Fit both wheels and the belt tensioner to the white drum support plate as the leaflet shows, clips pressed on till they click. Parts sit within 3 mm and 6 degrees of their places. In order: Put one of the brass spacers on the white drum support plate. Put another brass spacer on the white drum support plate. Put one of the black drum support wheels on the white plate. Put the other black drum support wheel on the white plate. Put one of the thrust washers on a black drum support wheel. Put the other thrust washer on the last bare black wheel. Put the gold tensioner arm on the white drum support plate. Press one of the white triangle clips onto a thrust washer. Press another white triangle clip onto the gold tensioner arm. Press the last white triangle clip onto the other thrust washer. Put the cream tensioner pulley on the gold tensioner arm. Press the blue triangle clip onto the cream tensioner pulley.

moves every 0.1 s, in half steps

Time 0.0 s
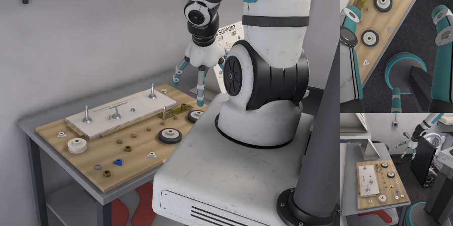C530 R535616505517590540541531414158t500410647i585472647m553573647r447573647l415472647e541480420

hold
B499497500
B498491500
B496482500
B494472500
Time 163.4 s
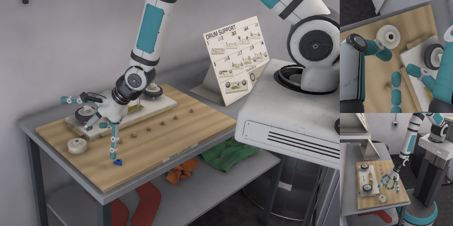C530 R453662504443580520544508590034t500475632i612463630m515520633r485520633l388463629e519515481

hold
hold
R497502503496500494500
R488508502493500486500
R481512503492500477500
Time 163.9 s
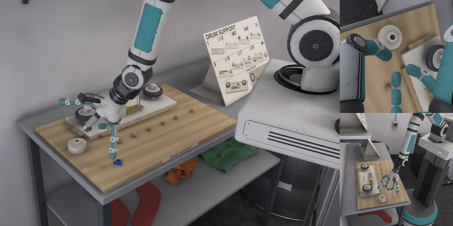C530 R452664504447583518544508590034t500475632i612463630m515520633r485520633l388463629e518516481

R478516501490500472500
R476518500487500468500
R475520502487500468500
R473520502487500468500
R474520500487500468500
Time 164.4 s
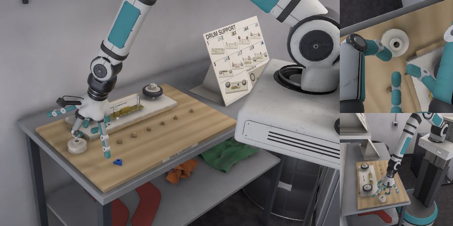C530 R445670504473596509545505589034t500475632i612463630m515520633r485520633l388463629e514523482

R476522500489500469500
R480524502490500472500
R484522502491500475500
R489520500493500480500
R496520500496500489500
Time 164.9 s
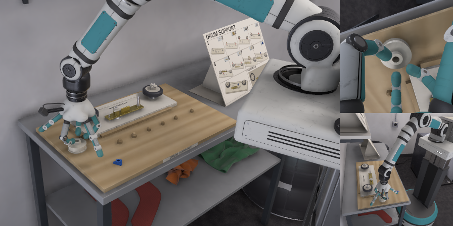C530 R440676504498600501546500589034t500475632i612463630m515520633r485520633l388463629e507538483

R500520500498500495500
R502512501
hold
hold
Rt500503500m498497500r502497500
Rt500505500m497496500r503496500
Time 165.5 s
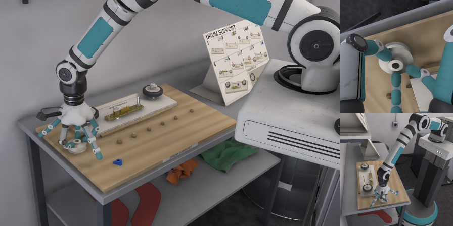C530 R440679504501600500546500589033t500476632i612463630m514519632r486520633l388463629e506542483

Rr503496500
Rt500504500m497496500r503496500
Rt500504500m497496500r503496500
Rt500499500r503496500
Rm497496500r501498500
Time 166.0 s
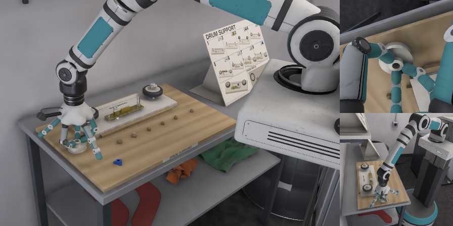C530 R440679503501600500546500589020t500480632i612463630m510514633r490514633l388463629e506541483

Rt500502499m499499499r501499499
Rt500505497i498501502m499499498r501499498l503501503
Rt500507496i495502505m498498497r503497497l505502505
R504492502t500506497i493503506l506502505
R503478503i493502506l506502505
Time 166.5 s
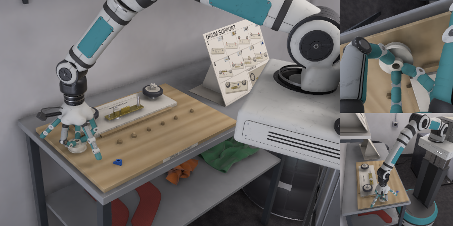C530 R440678504501600500546500589018t500482632i607465635m510513632r490514632l393465634e506541483

R510466513t500504498i494502505l506502505
R520460528i494502505l506502505
R534458547l506502504
R545458563500498500500l506502504
R552460572
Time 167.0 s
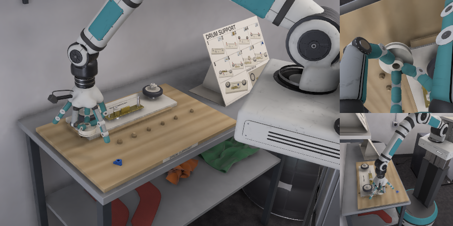C530 R448668515500600500545500589018t500482632i600467640m510513632r490514632l402468641e511532487

R556464577500498500500l505502503
R558468577500496500500
R557470579
R557472579501498498500l503501501
R557476579501498498500
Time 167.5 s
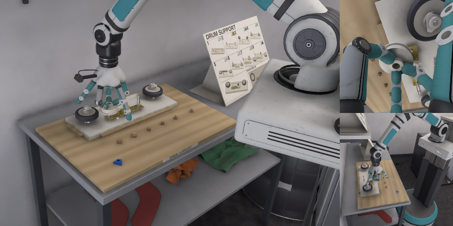C530 R462660536500600500543500590018t500482632i600468640m510513632r490514632l407470644e521524498

R557478581l503501501
R558480582500498500500l503501501
R559484580500496500500
R556490577
R551496570501498498500
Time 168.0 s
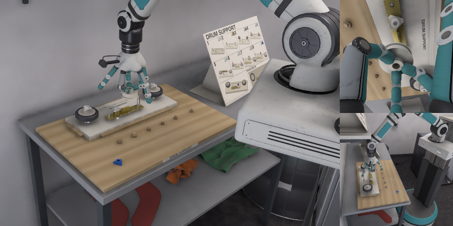C530 R477657558500600499541500591018t500482632i600468640m510513632r490514632l411471645e530522508

R544504560
R533512545
R521518527
R510518511
hold
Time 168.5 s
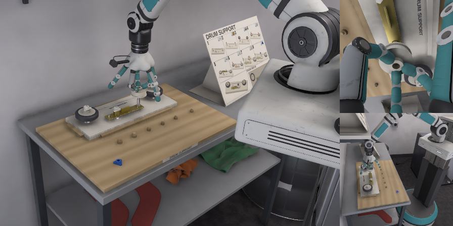C530 R483661567501600499540500591018t500482632i600468640m510513632r490514632l411471645e533526514

R503500499
hold
R503498499500498500500
hold
R501498498500500500500
hold
